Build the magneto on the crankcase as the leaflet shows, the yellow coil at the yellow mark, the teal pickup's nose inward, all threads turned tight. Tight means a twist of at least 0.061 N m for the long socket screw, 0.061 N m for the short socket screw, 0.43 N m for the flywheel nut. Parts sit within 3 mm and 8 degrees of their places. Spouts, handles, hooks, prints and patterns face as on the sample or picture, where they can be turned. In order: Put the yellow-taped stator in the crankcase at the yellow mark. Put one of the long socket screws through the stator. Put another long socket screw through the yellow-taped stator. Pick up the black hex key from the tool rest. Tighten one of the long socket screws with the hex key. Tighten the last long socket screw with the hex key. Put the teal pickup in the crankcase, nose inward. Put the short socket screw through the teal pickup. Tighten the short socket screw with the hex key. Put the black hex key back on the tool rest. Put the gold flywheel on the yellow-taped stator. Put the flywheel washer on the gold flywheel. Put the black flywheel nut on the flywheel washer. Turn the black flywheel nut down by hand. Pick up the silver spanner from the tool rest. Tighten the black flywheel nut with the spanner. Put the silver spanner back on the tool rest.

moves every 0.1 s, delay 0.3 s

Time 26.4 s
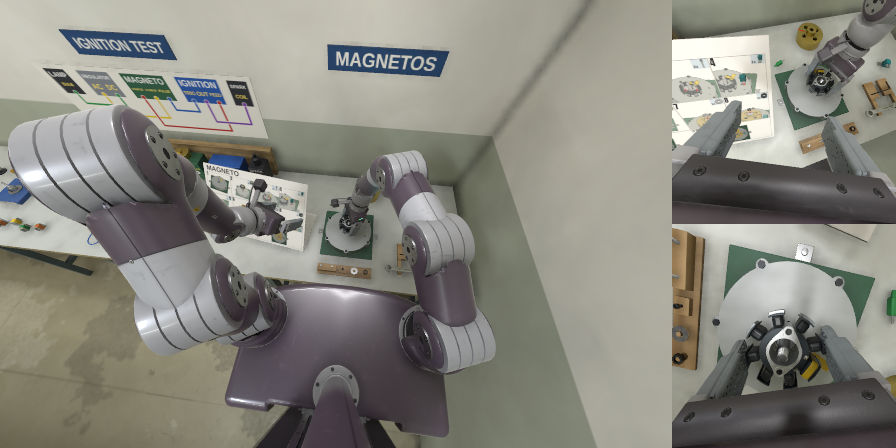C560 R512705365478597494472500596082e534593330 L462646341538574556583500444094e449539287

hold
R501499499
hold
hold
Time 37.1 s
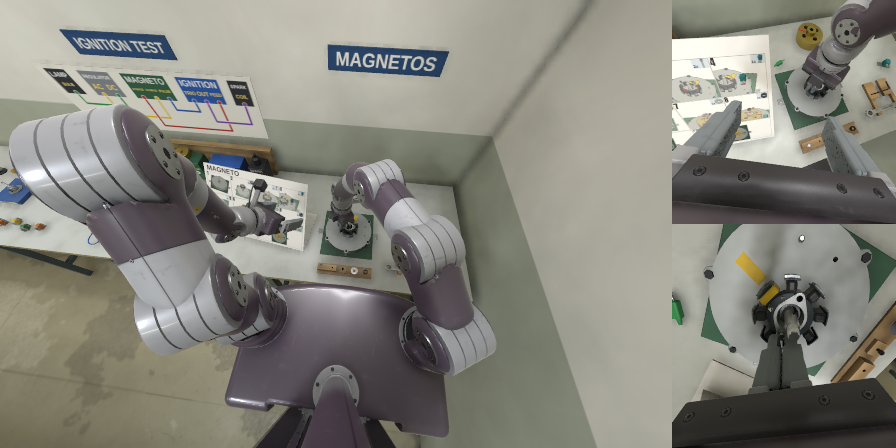C560 R506703365500600500543500410006e522592326 L463646342538574556583500444094e449539288

R501501503501545499500
R502501503500546499500
R502501502500544500500
R502501501501536500500
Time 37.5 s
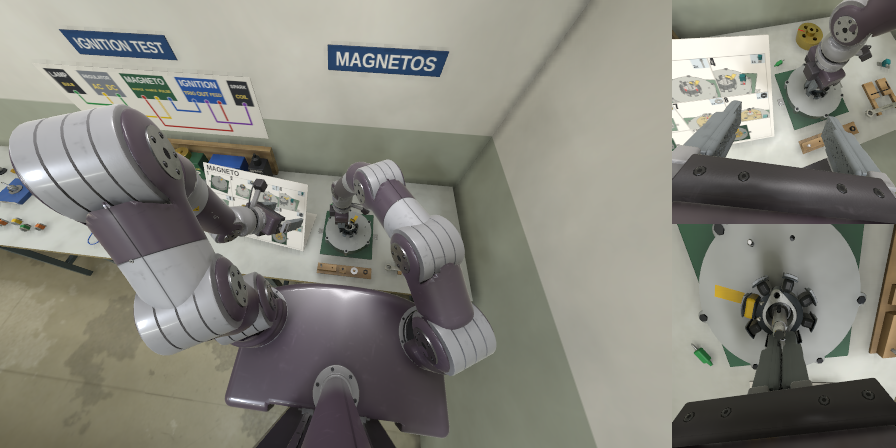C560 R505703366500600500479500402006e522592326 L463646342538574556583500444094e449539287

R502501501501527500500
R501501500500515500500
hold
hold
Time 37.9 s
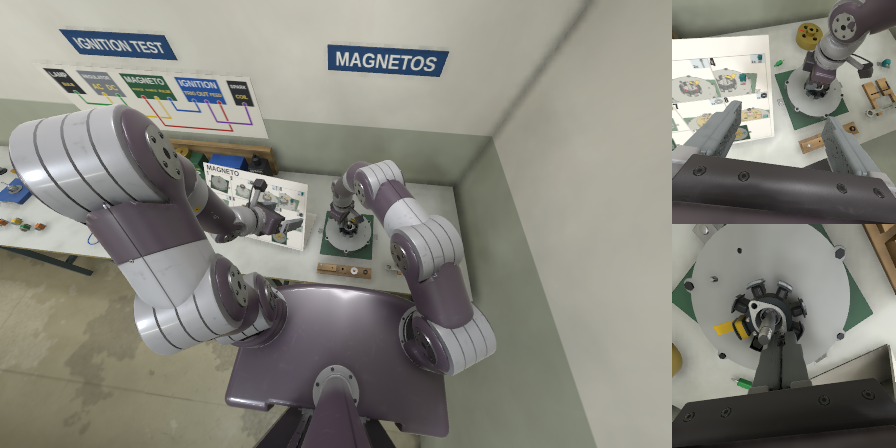C560 R506703367500600500433500426006e523593326 L463646342538574556583500444094e449539287

R501501499500500500510
R501501499500500500508
hold
hold
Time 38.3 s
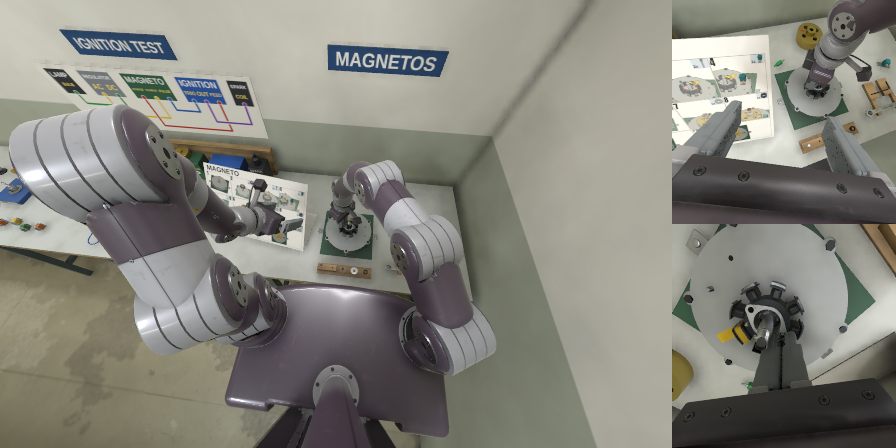C560 R506703368500600500430500429006e523593327 L462646342538574556583500444094e449539287

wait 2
R500494497501502500500
R498488495501505500500
R493479487501512501500
R488475475501519501500
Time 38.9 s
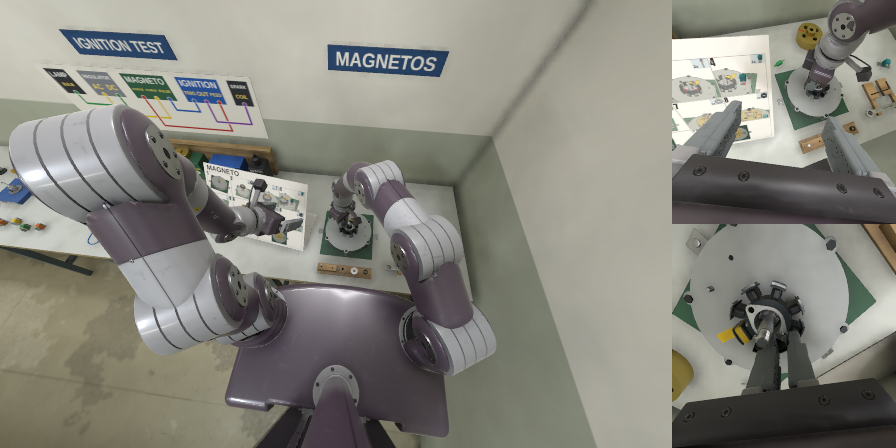C560 R506703367500600500429500430014e523592326 L463646341538574556583500444094e449539287

R482478461500525500500
R476485451500529500506
R473496446499530500500
R473506445499529500500
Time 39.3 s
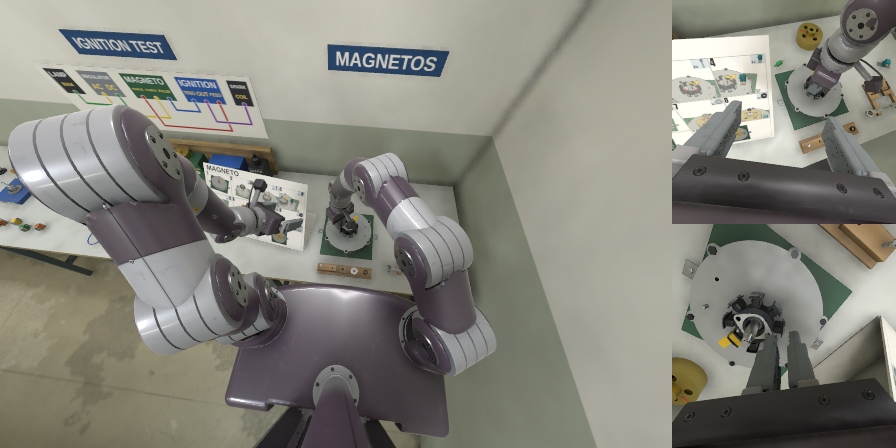C560 R502696360499600502417501445014e521585322 L462646341538574556583500444094e449539287

R476517449498528500500
R480523456499527500500
R487522470499521500500
R493518482499515500500
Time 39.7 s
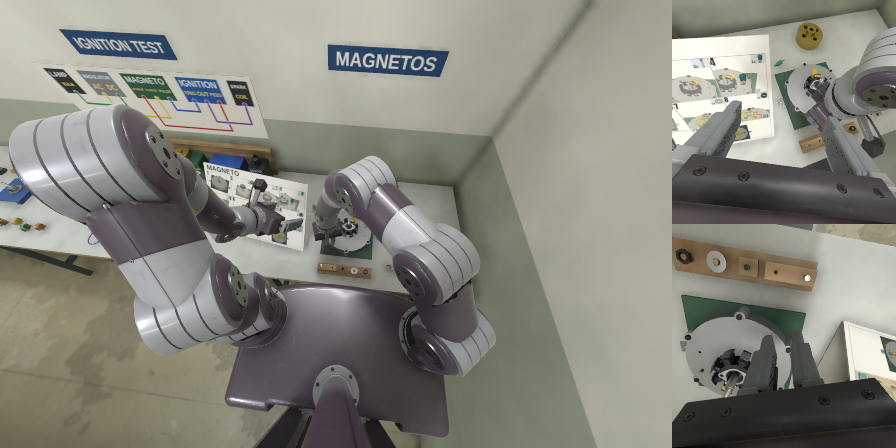C560 R490697337500600501401500488020e510578310 L463646342538574556583500444094e449539288

R497510492
hold
R501500499500500501500
hold
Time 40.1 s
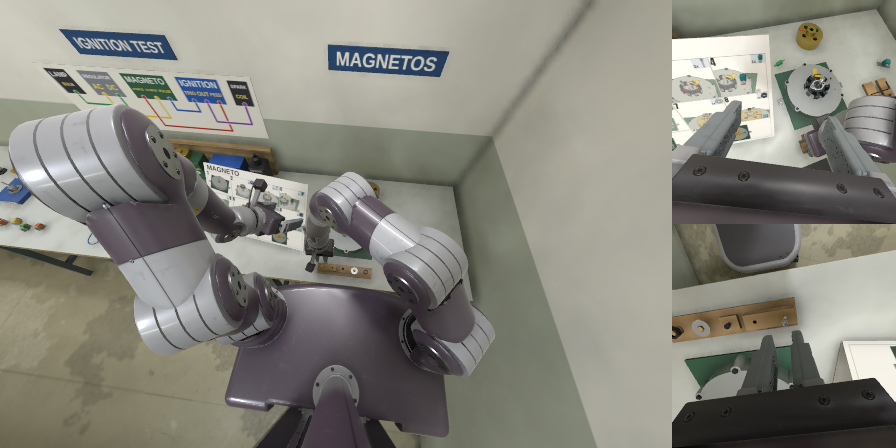C560 R486704328501600500401501511020e505583308 L463646342538574556583500444094e450539287

hold
R500503499
R499509499
R499513499500501500500
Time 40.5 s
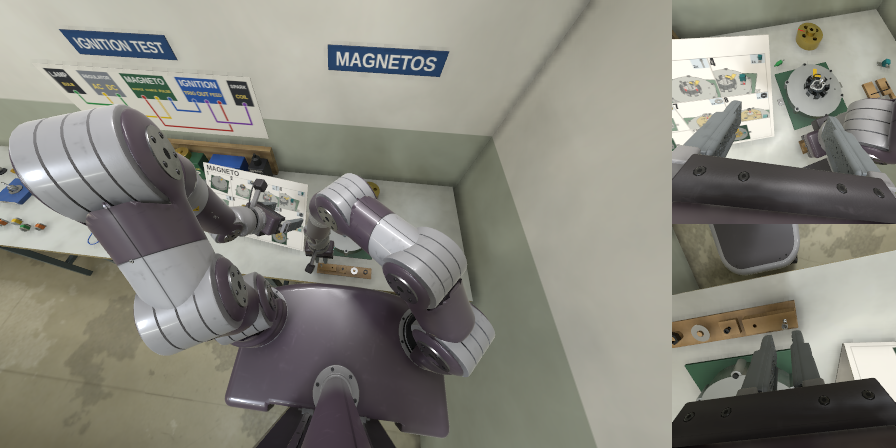C560 R486705328500600500401500511020e505584308 L463646342538574556583500444094e449539287

R500514499
R500511499
R501507499
R501503499
